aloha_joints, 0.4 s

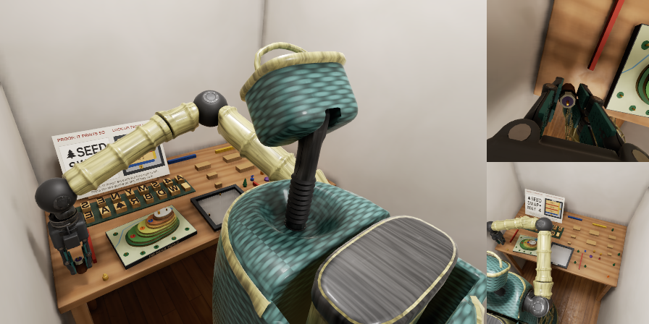R joints 114 -11 77 95 -66 -72 -81, 491 369 79, -1 0 -100, 0 -100 0, 27. Torso joints 516. Base. Camera -219 348 740, 69 -54 -49, -59 -80 5
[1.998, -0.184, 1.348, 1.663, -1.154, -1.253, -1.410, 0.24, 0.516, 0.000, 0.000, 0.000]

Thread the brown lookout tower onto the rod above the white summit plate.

[2.006, -0.124, 1.356, 1.712, -1.156, -1.264, -1.514, 0.13, 0.516, 0.000, 0.000, 0.000]
